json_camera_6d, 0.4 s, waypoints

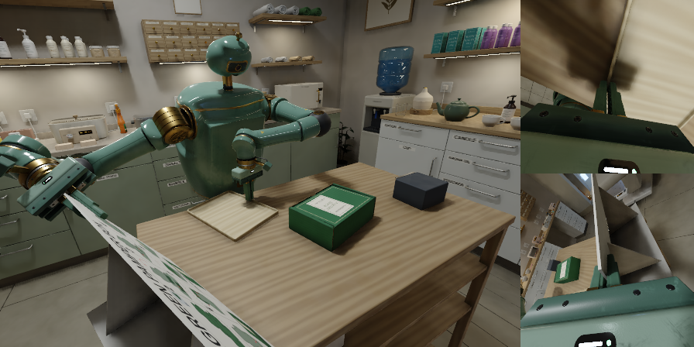R -300 78 446, 84 52 -17, -54 74 -40, 3. L -40 86 907, 5 93 37, -68 31 -66, 4. Camera 444, -5 -92 -38
{"right": {"position": [-0.300, 0.078, 0.446], "rotation": [0.083, -0.423, -0.902, -0.542, 0.741, -0.397], "gripper": 0.003}, "left": {"position": [-0.040, 0.086, 0.907], "rotation": [0.728, 0.218, -0.650, -0.683, 0.305, -0.664], "gripper": 0.004}}

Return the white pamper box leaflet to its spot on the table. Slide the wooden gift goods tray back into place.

{"right": {"position": [-0.303, 0.034, 0.427], "rotation": [0.082, -0.426, -0.901, -0.540, 0.741, -0.399], "gripper": 0.000}, "left": {"position": [-0.018, 0.092, 0.890], "rotation": [0.627, 0.256, -0.736, -0.777, 0.272, -0.568], "gripper": 0.000}}
